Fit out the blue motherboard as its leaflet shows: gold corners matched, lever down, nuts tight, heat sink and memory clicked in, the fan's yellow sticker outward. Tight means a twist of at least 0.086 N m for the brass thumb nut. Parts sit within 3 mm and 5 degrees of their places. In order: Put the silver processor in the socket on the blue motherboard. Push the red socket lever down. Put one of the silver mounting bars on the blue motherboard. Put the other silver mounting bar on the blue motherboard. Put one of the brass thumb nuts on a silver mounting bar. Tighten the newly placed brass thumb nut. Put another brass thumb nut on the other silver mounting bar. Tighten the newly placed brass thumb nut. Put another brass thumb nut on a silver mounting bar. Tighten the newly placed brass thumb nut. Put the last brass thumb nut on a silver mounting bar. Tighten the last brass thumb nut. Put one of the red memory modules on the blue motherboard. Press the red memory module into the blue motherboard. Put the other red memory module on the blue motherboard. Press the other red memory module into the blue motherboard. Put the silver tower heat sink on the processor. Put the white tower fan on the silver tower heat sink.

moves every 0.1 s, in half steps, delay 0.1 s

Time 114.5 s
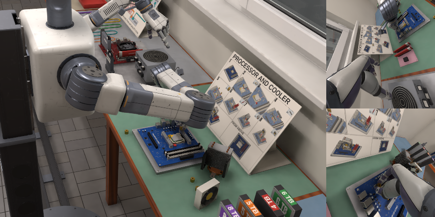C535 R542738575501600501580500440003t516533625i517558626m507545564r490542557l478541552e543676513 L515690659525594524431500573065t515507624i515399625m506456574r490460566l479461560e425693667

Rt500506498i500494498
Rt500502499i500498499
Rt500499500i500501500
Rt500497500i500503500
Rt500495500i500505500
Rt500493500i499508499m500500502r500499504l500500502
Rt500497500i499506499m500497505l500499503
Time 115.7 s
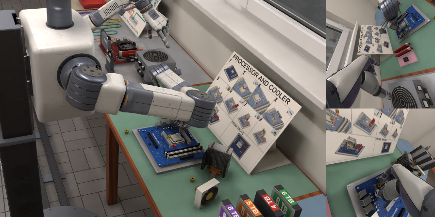C535 R542738575500600501593500463012t515528624i515566626m506542571r490541563l479539558e545673510 L515690659525594524431500573065t515507624i515399625m506456574r490460566l479461560e425693667

R500500500500400500500r500500502l500500502e525448436
R500500498500388500500m500501502r500500502
R499498498500386500500e518444416
R498498500500384500500r500499501
R500498500502384500500m500501501e505448417
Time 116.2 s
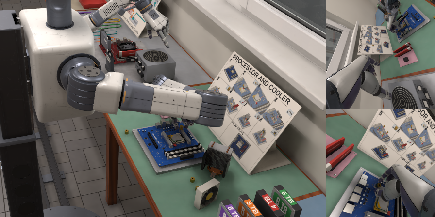C535 R542738575500600499581500559012t515528624i515566626m507543573r490540565l478538559e550659491 L515690659525594524431500573065t515507624i515399625m506456574r490460566l479461560e425693667

R500500500502386500500l501501500
R500500500502390500500e500426467 Le500500500
R500498500502410500500
R501496502502430500500
R500500502501442502500
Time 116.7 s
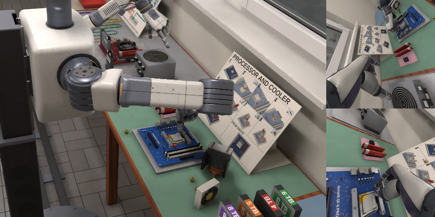C535 R541738575501600500516500599012t515528624i515566626m507543574r490540566l479539559e550641486 L515690659525594524431500573065t515507624i515399625m506456574r490460566l479461560e425693667

R500500500501448502500
R504498501502468500500
hold
hold
hold
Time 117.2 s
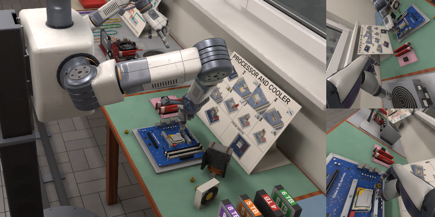C535 R542738575500600501492499600012t515528624i515566626m507543574r490540566l479539559e547627499 L515690660525594524431500573065t515507624i515399625m506456574r490460566l479461560e425693667

hold
R500498502
hold
R500500500t500505500i501493500
hold
